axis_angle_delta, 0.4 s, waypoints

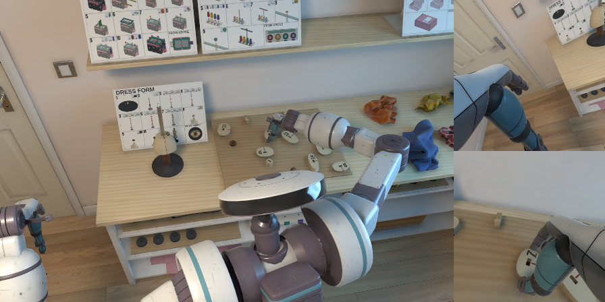R 862 -431 833, 16 26 -95, 86 -51 1, 41, tips 22 18 153, 21 102 154, 9 55 80. L 503 597 1106, 0 0 -100, -100 0 0, 119, tips 22 14 152, 30 -130 154, 6 -130 154. Base. Camera -305 301 2150, 63 -27 -73, -38 -92 1

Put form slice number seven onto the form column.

right position: -0.1 0.2 0.0; rotation: -0.03 0.00 -1.00 23.4; gripper: 2.5; thumb: 0.1 1.4 -0.2; index: 0.2 -1.5 -0.1; middle: 0.0 0.0 0.0
left position: 0.0 0.0 0.0
base: 0.0 0.0 0.0
